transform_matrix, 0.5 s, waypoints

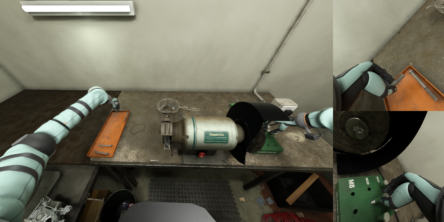R 456 -495 104, 4 -1 -100, 85 52 3, 10, tips 12 28 104, 18 49 105, 3 52 106. L 638 347 53, -3 -1 -100, -100 -6 3, 5, tips 12 -29 104, 18 -45 105, 4 -47 106. Base. Head 2 40. Camera 103 3 550, 73 2 -68, 3 -100 0
right matrix: -0.521 0.853 0.039 0.456 0.853 0.522 -0.015 -0.495 -0.033 0.026 -0.999 0.104; gripper: 0.010; thumb: 0.012 0.028 0.104; index: 0.018 0.049 0.105; middle: 0.003 0.052 0.106
left matrix: 0.060 -0.998 -0.028 0.638 -0.998 -0.060 -0.010 0.347 0.008 0.029 -1.000 0.053; gripper: 0.005; thumb: 0.012 -0.029 0.104; index: 0.018 -0.045 0.105; middle: 0.004 -0.047 0.106
base: 0.000 0.000 0.000
head: 0.031 0.699

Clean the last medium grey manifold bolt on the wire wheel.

right matrix: -0.521 0.853 0.039 0.455 0.853 0.522 -0.015 -0.495 -0.033 0.026 -0.999 0.105; gripper: 0.000; thumb: 0.012 0.037 0.102; index: 0.017 0.047 0.104; middle: 0.003 0.045 0.103
left matrix: 0.060 -0.998 -0.030 0.638 -0.998 -0.060 -0.010 0.347 0.008 0.030 -1.000 0.056; gripper: 0.000; thumb: 0.015 -0.046 0.098; index: 0.017 -0.036 0.101; middle: 0.004 -0.042 0.103
head: 0.025 0.701
